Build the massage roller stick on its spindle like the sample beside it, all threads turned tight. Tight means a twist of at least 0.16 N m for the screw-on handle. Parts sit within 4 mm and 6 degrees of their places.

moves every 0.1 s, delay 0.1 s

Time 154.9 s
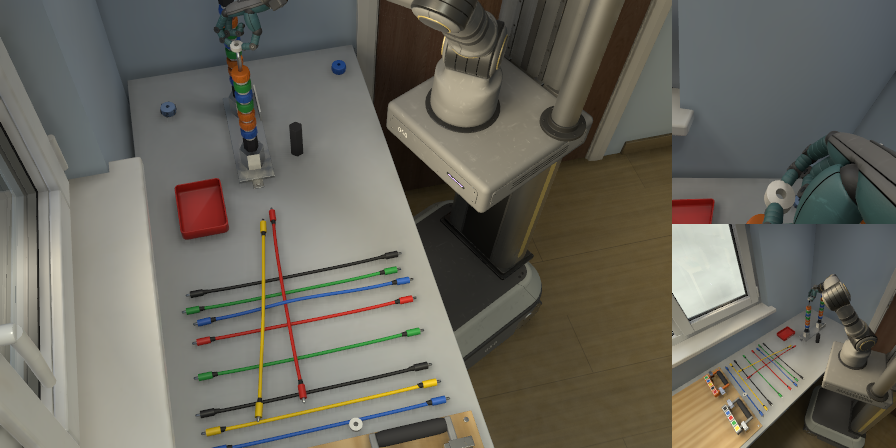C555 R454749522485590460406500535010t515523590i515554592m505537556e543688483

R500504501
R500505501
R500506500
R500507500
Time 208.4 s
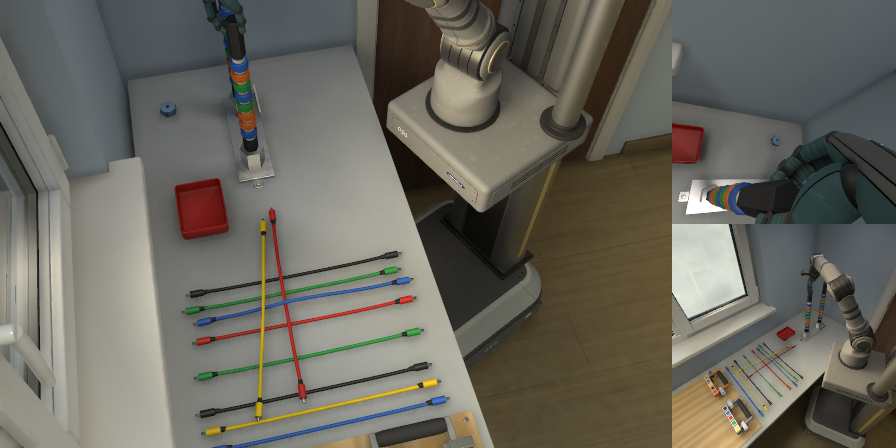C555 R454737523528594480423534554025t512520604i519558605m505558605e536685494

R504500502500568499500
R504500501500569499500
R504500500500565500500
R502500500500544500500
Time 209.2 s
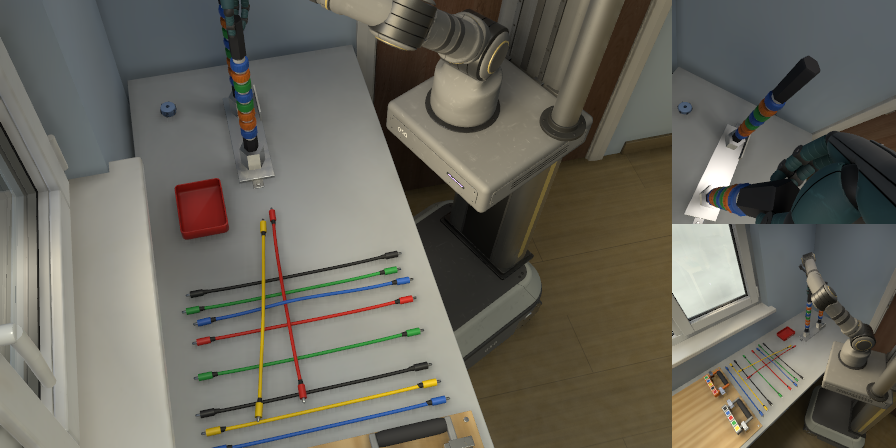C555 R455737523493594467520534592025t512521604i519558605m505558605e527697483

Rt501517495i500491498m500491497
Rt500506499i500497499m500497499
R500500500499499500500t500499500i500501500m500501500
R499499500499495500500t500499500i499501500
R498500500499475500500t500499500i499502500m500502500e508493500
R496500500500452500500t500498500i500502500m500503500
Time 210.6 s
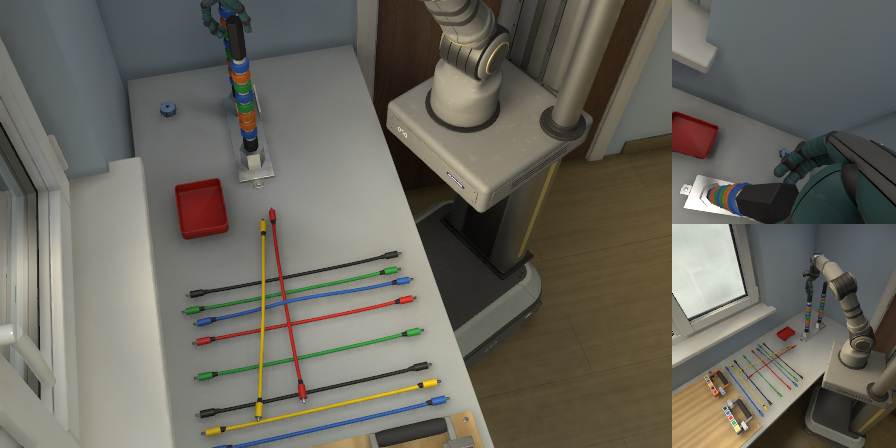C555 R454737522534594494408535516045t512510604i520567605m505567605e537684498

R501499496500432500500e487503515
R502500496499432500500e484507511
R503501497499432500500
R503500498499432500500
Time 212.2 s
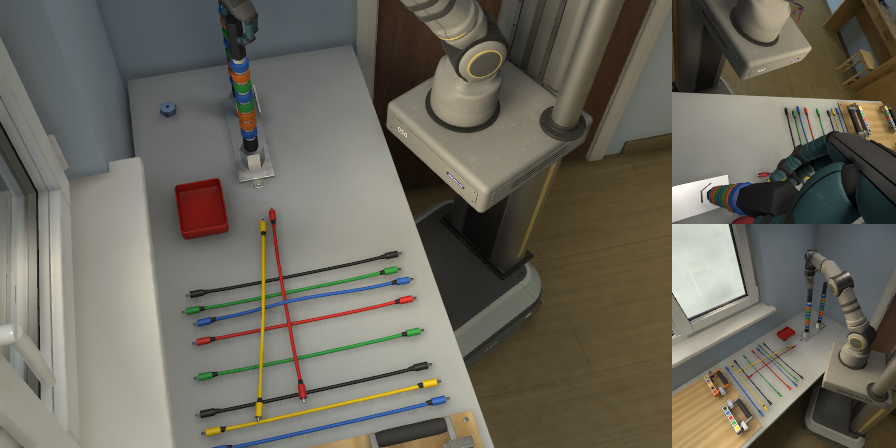C555 R455737521474594523570535438028t513517605i520558606m506558606e523691509

R499500499500512500500t502518495i499493498m499492497
R498499499500524500500t502526492i498489497m499489496
R497499499500542500500t502523493
R496499499500557500500t502523493i499488497m499488496
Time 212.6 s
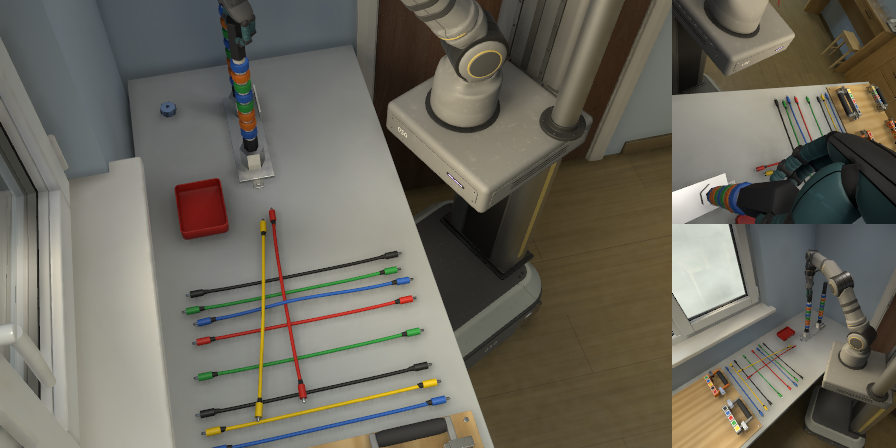C555 R455737521479594527556534425025t512520604i520557605m505558605e523690509

R496500499500565500500
R495500499500568500500t503523493
R495500500501568500500e517489490
R496500501501568500500e518490488
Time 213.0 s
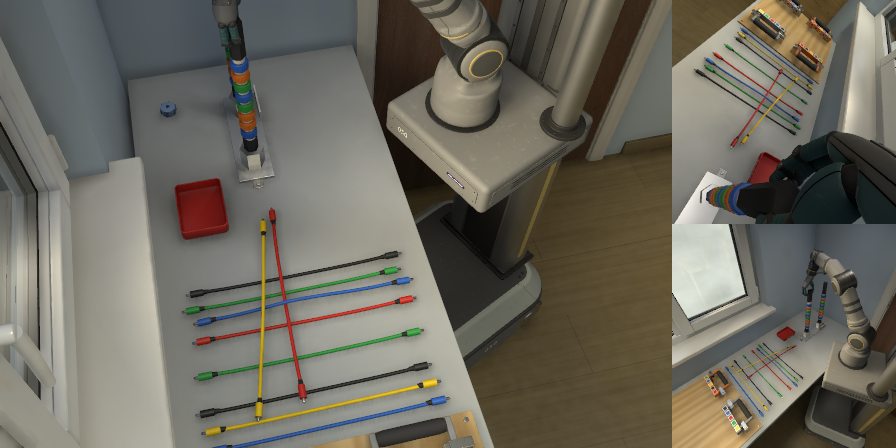C555 R455737521507594533482534408025t512520604i520557605m505558605e527688509

R496500502501568500500e519490487
R497500503501568500500e518492487
R497500504501568500500
R499500504500568500500
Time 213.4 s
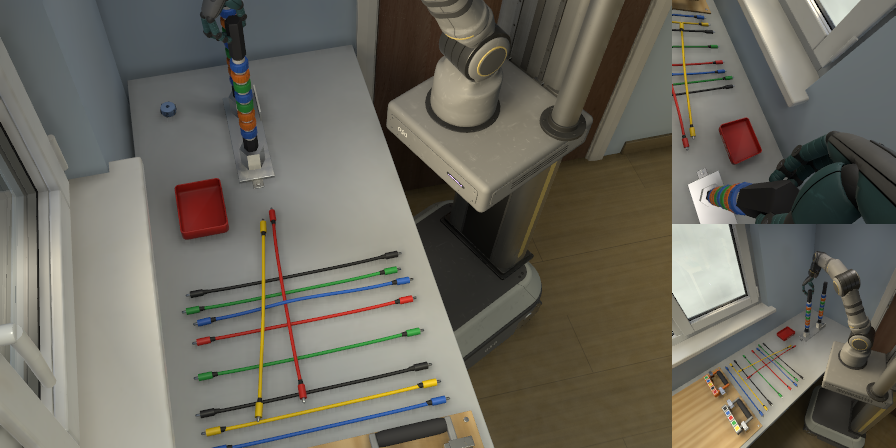C555 R454737522530594516417534455025t512520604i520557605m505558605e533684504

R499500504500568500500e508502479
R500500504500569499500e502507473
R501500504501569499500e496513469
R502500504501568499500e491517469
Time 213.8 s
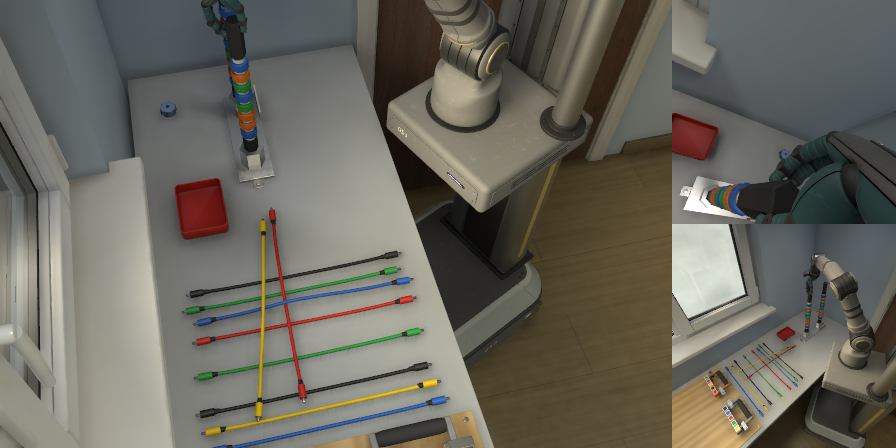C555 R454737522531594486413534536025t512520604i520557605m505558605e537684497

R503500503500568499500e486522471
R503500502500568500500
R504500501500569500500
R504500500500564500500
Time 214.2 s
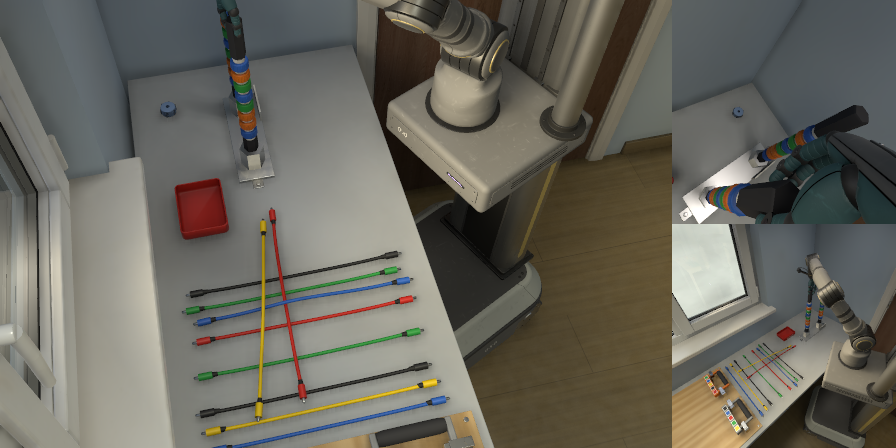C555 R455737523509594468473534590025t512520604i520557605m505558605e533691486

R503500500499544499500
R501500500
hold
hold
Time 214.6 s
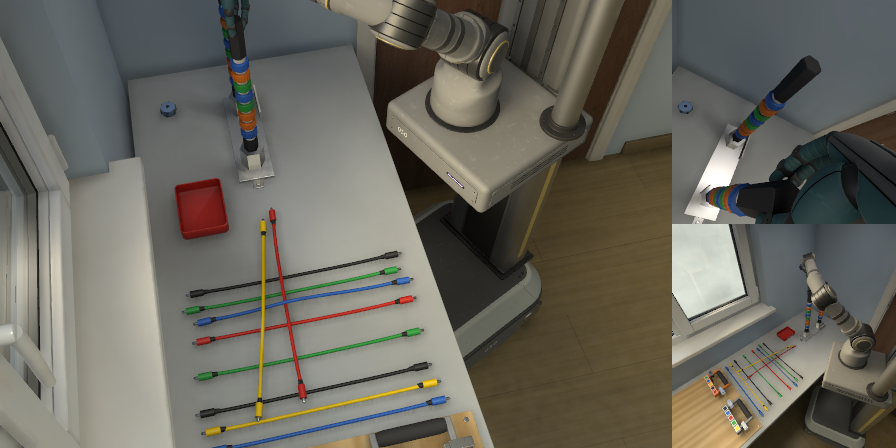C555 R455737523493594467519534592025t512520604i520557605m505558605e527697483

Rt502517495i498491497m500491496
Rt501506499i499497499m500497499
Rt500499500i500501500m500501500
R499499500500495500500t500499500i501501500
R498500500500475500500t500499500i501502500m500502500
R496500500499452500500t500498500i500502500m500503500e516484506
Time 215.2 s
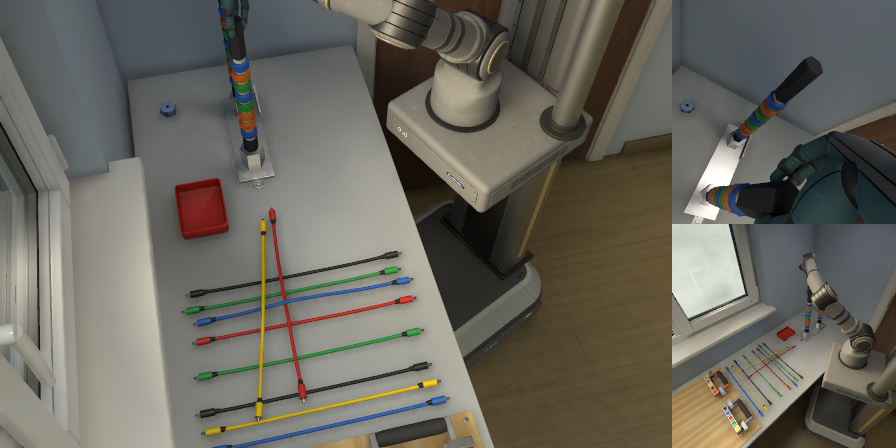C555 R455737523495594467515534593029t512518604i520559605m505559605e527697483

R496500500499437500500t500495500i500507500m500506500e520478512
R496499499500432500500t500493500i500508500m500507500e520476519
R496500498500431500500t500493500i500506500e518477524
R497500497500432501500t500497500e513480528
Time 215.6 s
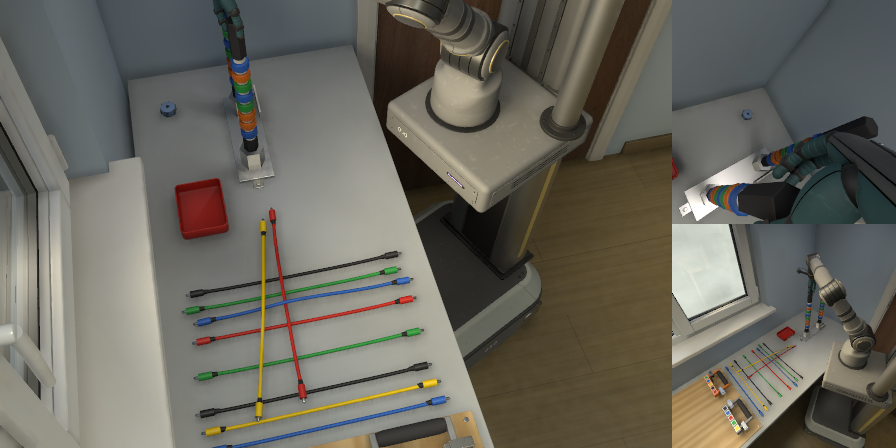C555 R454737522521594473444535575041t512512604i521566605m505566605e533690488

R497500496500432501500
R499499496500432500500
R500499496500431500500
R500499496500431500500t500501500
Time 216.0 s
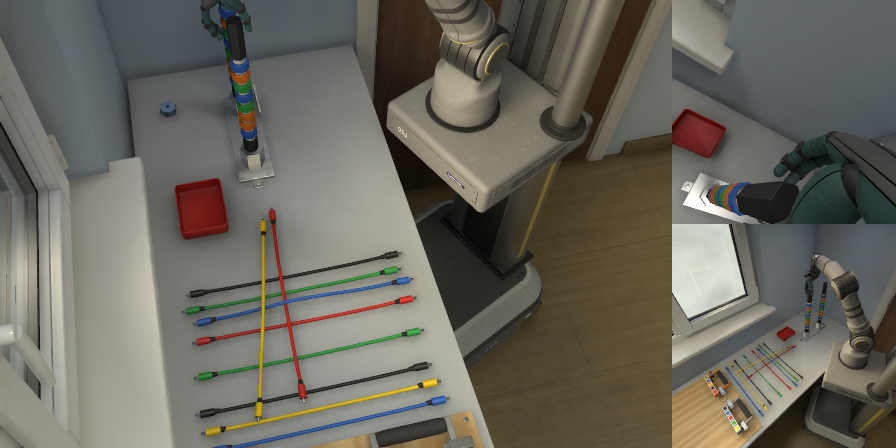C555 R454737522535594499406535504044t512510604i520567605m505567605e537684498

R501499496500431500500
R502500496500432500500e483507511
R503500497499432500500e482509509
R503500498499432500500
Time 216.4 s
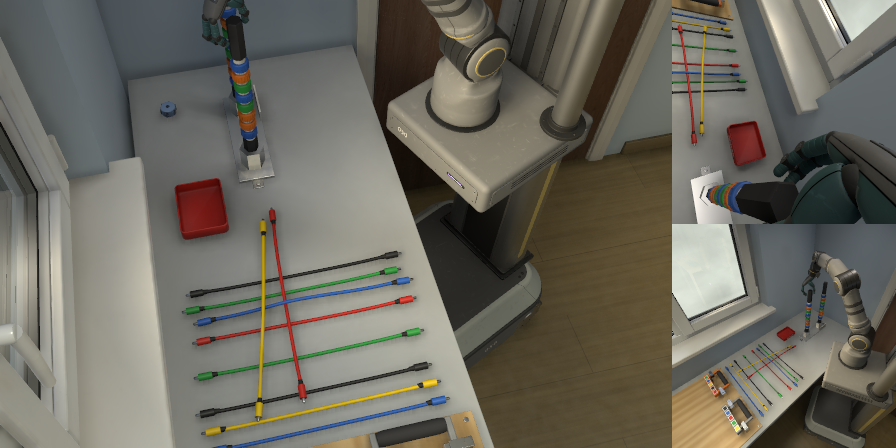C555 R454737521523594526438535430044t512511604i520567605m505567605e533684505

R504500499500431500500
R504500500500431500500
R504500501500431500500
R504500502500434500500t500503500i500497500m501497500
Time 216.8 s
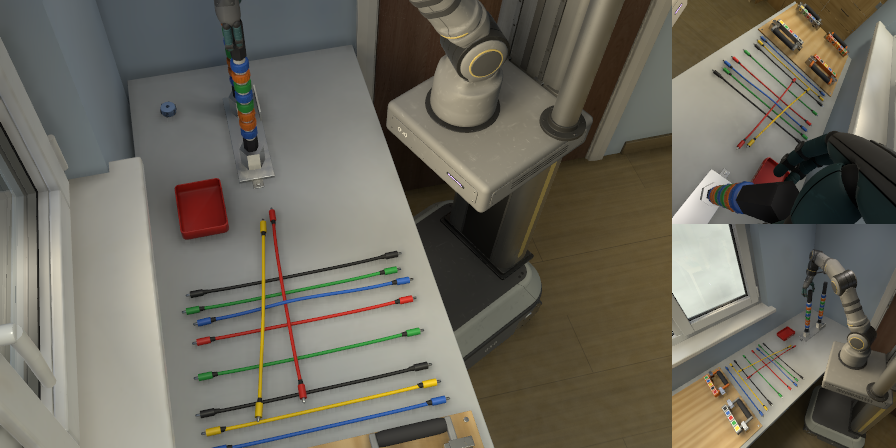C555 R455737521494594534516534407044t512511604i520567605m505567605e527688509

R503500502500445500500t500505500i500495500m501495500
R502500501500459499500i500495500m500495500
R500500500500476499500t500505500i500495500m500495500
R500500500500490500500t500504500i500495500m500495500
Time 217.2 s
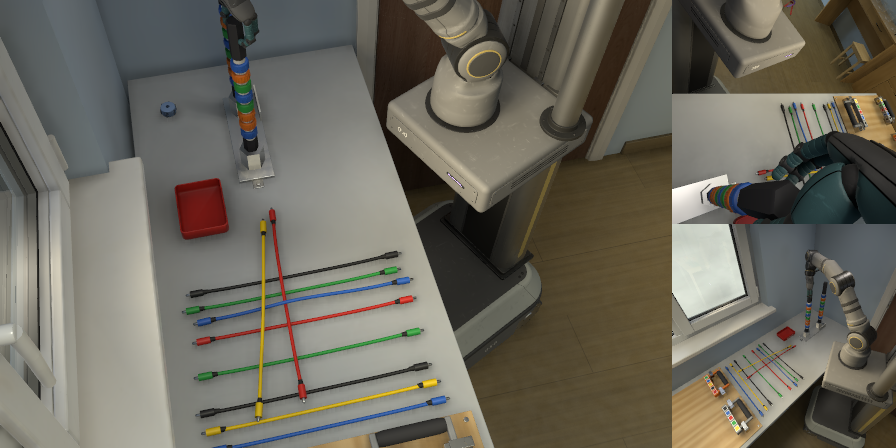C555 R456737521475594523570534437035t512515604i520563605m505562605e523690510

Rt500504500i500494500m500495500
R500500500500501500500t500504500i500494500m500495500
Rt501500500i499499500m500499500
R499500500500503500500t501509498i499496498m500496498
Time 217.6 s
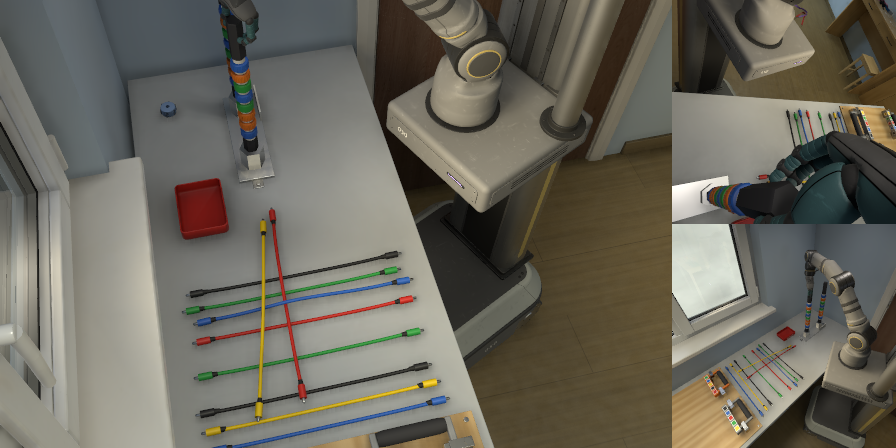C555 R456737521474594522572534440028t512517605i521558606m506558606e523690510

R499500499500512500500t502519495i498492497m499493497e500500496
R499500499500525500500t502525492i498488496m499489495
R497500498500543500500m499489496
R496499498500557500500i499488497
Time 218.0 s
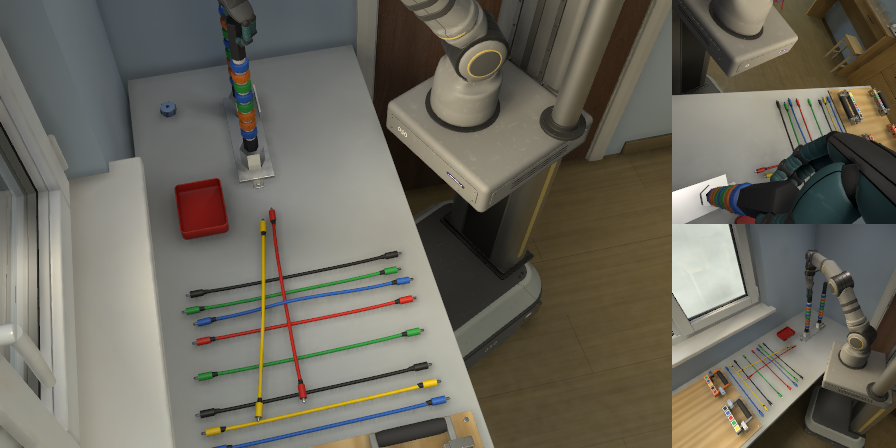C555 R455737521479594527558534426025t512520604i519557605m505558605e523690509

R495500499501565500500m500488496
R495500500501568500500
R495500500501569501500
R496500501501569501500e519490489
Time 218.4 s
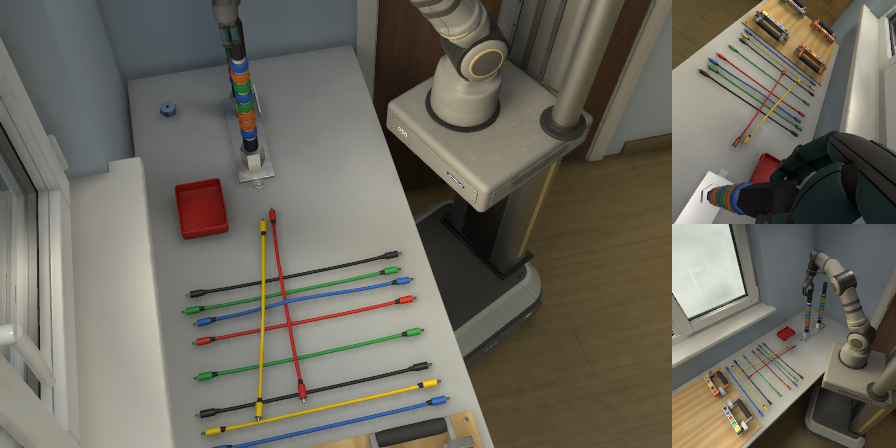C555 R455737521502594534495534406025t512520604i520557605m505558605e527687508

R496500502501569500500e519491487
R497500503500569500500e517493486
R497500504500568500500
R499500504500568500500
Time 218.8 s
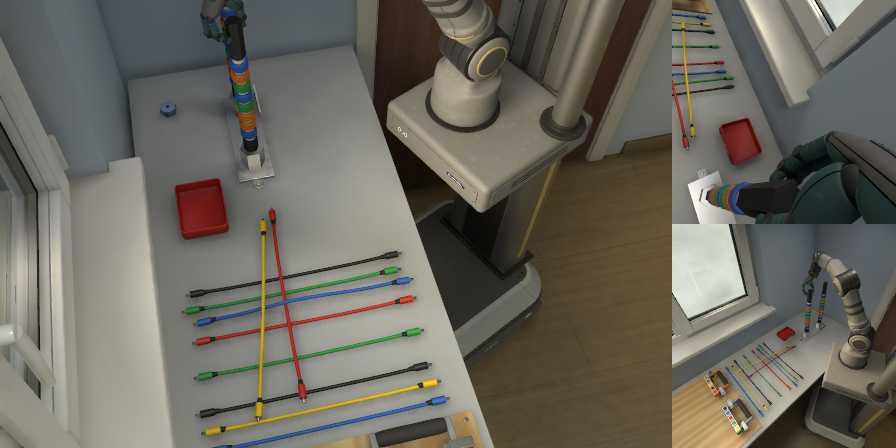C555 R454737522530594516418534454025t512520604i520557605m506558605e534684504

R499500504501568499500
R500500504501569499500e502506474
R501500504500569499500e496512469
R502500504500569500500
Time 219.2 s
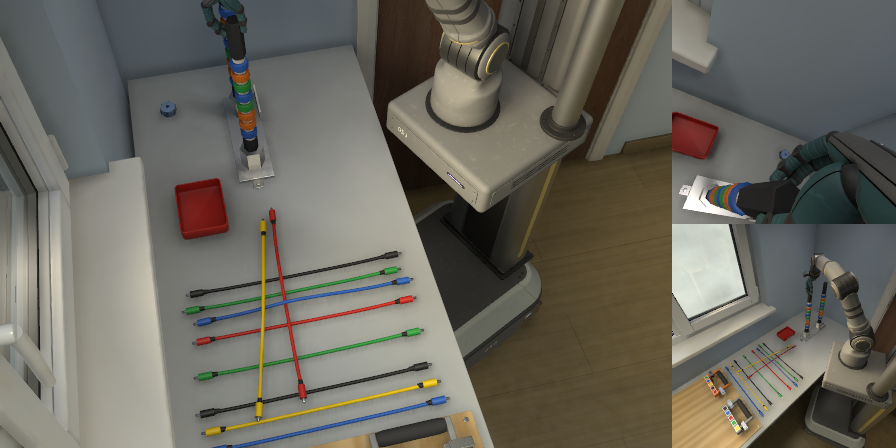C555 R454737522532594487413534535025t512520604i520557605m506558605e537684497

R503500503500569499500
R503500502500569499500
R504500501500569499500
R504500500500565500500e477525487
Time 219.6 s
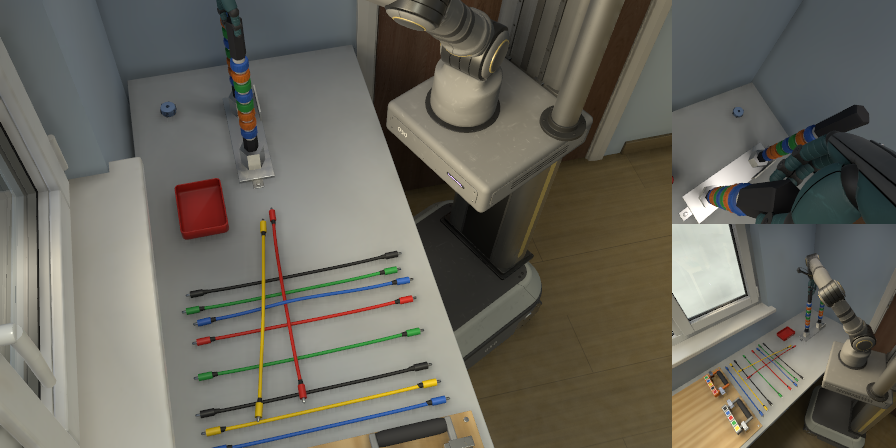C555 R455737523510594468473534590025t512520604i520557605m506558605e533691487

R503500500500544500500
R501500500499520500500
hold
hold
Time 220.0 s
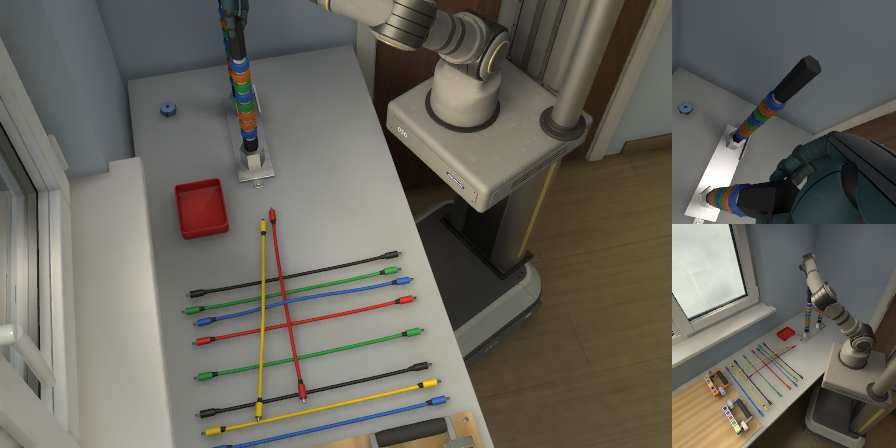C555 R455737523493594467519534592025t512520604i520557605m506558605e527697483

hold
Rt501512498i499494499m499494498
Rt499500500i500499500m500499500
Rt500499500i500501500m500501500
R499500500499495500500t500499500i500502500m500502500
R498500500500475500500t500499500i500502500m500503500
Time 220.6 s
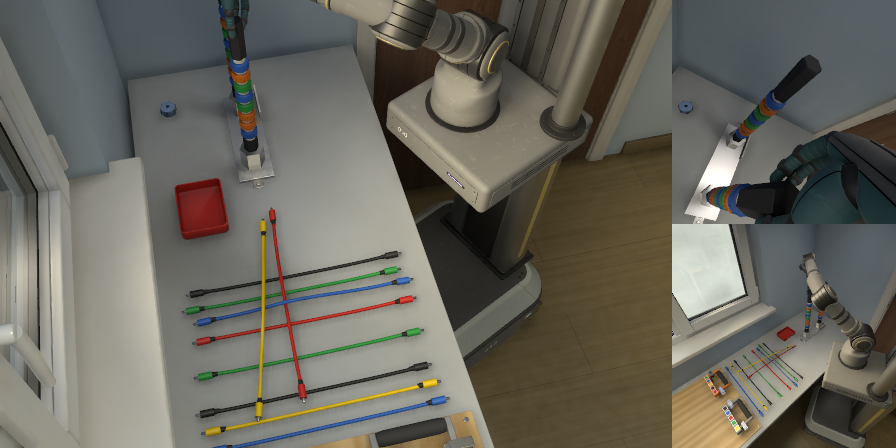C555 R455737523493594467519534592028t512518604i520558605m506559605e527697483

R496500500500452500500t500498500i500503500m500503500
R496499499500437500500t501493500i500508500m500508500
R496499499500432500500e519477519
R496500498500431500500
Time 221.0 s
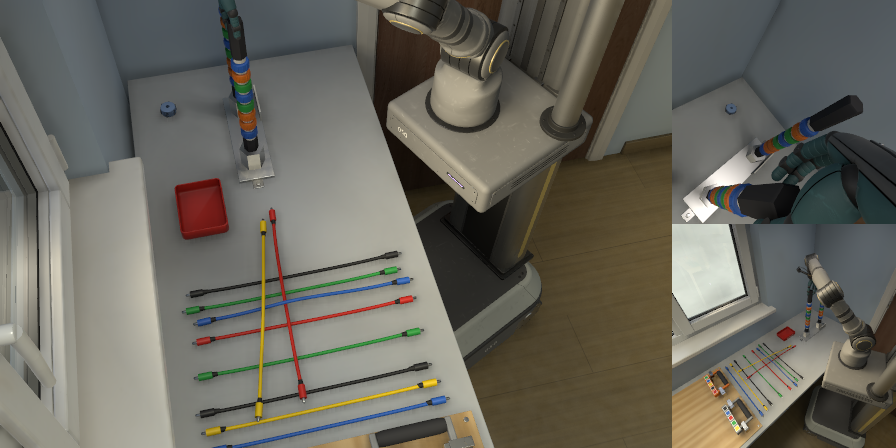C555 R455737523514594469462534586038t512514604i520564605m506565605e532692486

R496500497500431500500
R498500496500432500500
R499499496500432500500
R500499496500432500500
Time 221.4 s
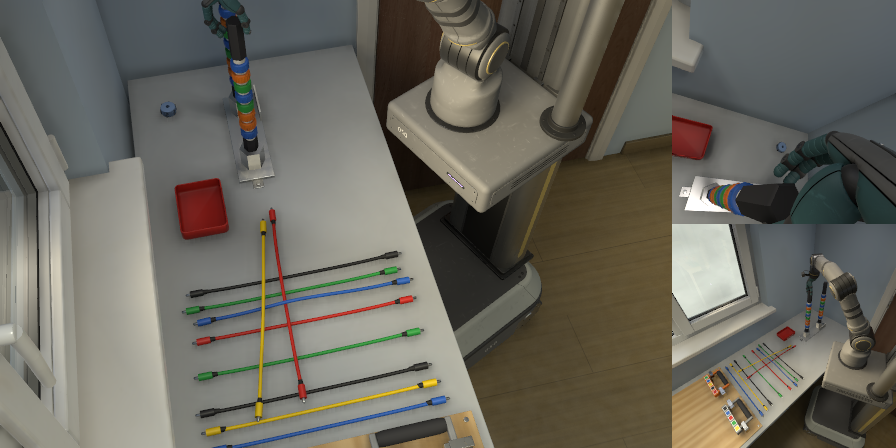C555 R454738522534594491410535525045t513511604i520567605m506568605e537684496

R500499496500431501500e491500518
R501500496500431500500
R502500496500431500500
R502500497499432500500
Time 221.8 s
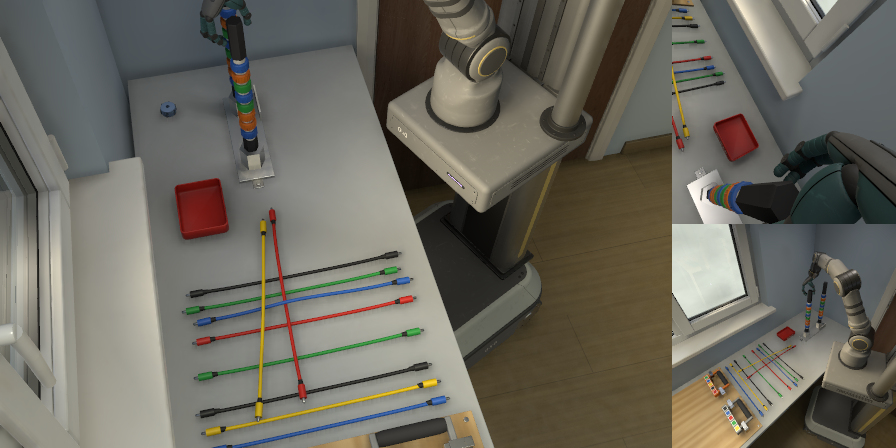C555 R454737521528594521424535445045t513511604i520567605m506568605e535684504

R503500498499432500500
R504500499500431500500
R504500500500431500500
R504500501500431500500
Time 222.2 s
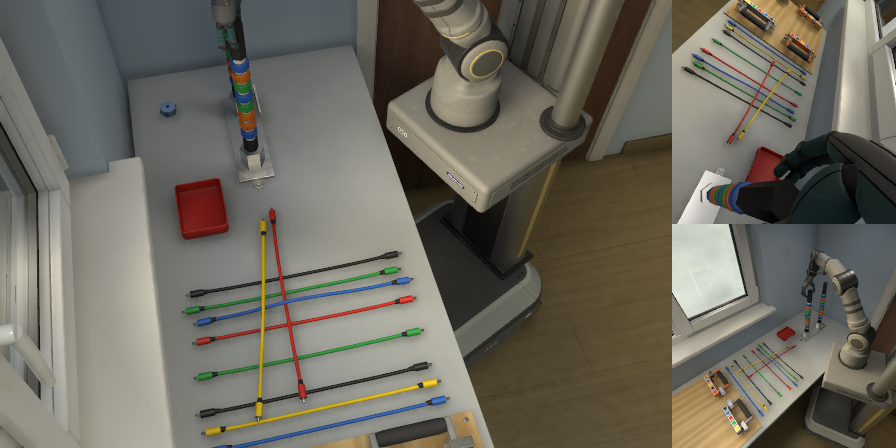C555 R455737521501594535495535406045t513511604i520567605m506568605e528687508

R504500502500434500500t500503500i500497500m500497500e487509500
R503500502500445500500t500506500i500495500m500495500
R502500501500459499500i500495500m500495500
R501500500500476499500t500505500i500495500m500495500
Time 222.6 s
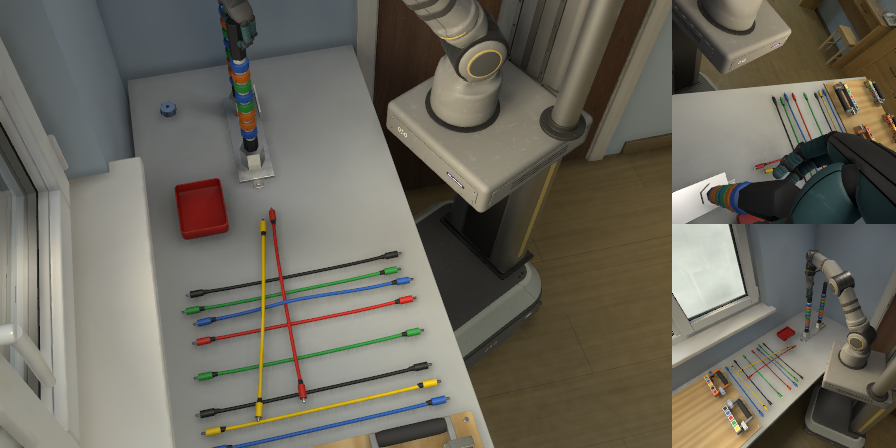C555 R455737521476594525563534430038t513514604i520564605m506565605e524690509

R500500500t500504500i500495500m500495500
Rt500504500i500495500m500495500
R500500500500501500500t500504500i500495500m500495500
Rt500499500i500499500m500495500
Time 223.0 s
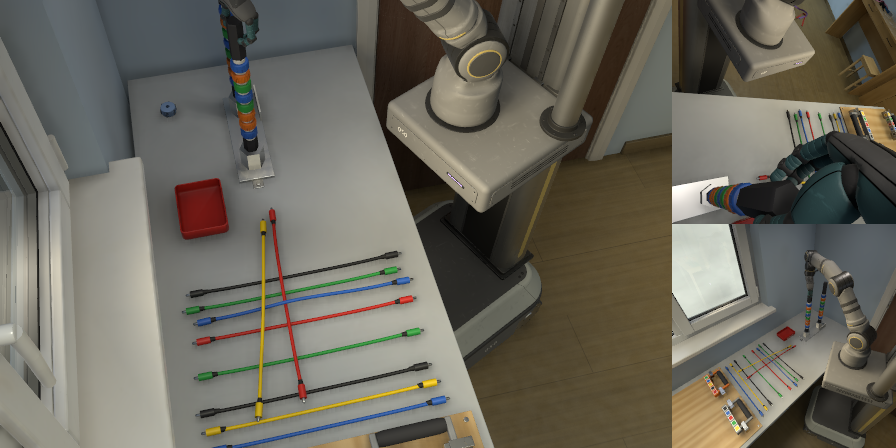C555 R456737521474594521573534440029t513518605i520559606m505559605e523691509

R500500500500503500500t500505499i499497499m500498499
R499500499500512500500t501515496i499493498m500495497
R498500499500525501500t502524493i499490497m499491496
R497499498501543501500t503524493i499489497m499489496
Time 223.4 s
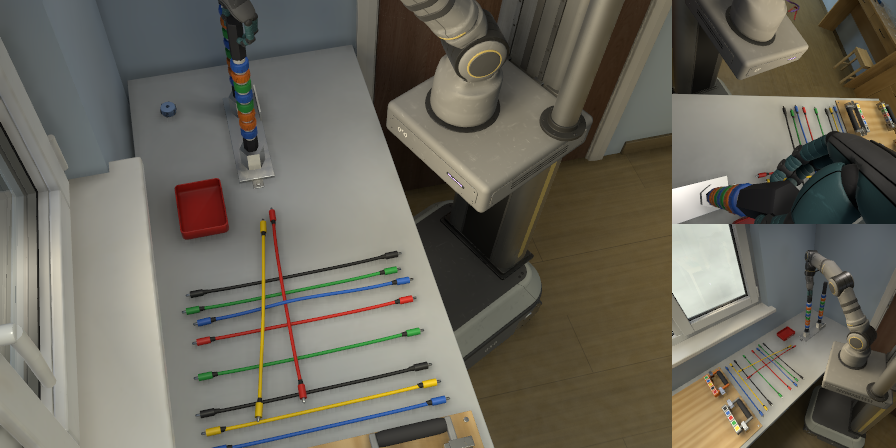C555 R456737521476594524567534433026t512519604i520557605m506558605e523691509

R496499498501557500500i498488497m499488496
R495500499500565500500t503523493
R495500500500568500500
R496500501500569501500e517489491
